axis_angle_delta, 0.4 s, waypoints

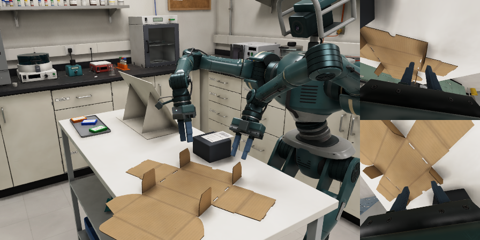R 511 -168 126, 9 29 -95, -23 -93 -30, 57. L 408 -4 90, 53 12 -84, -29 96 -5, 30. Base. Camera 1144 685 555, -55 -77 -32, -81 59 -3

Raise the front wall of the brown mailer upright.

right position: 2.0 -0.1 0.3; rotation: 0.05 -0.03 -1.00 33.8; gripper: 6.8
left position: -0.9 0.3 0.1; rotation: 0.55 -0.82 0.16 9.6
base: 0.0 0.0 0.0
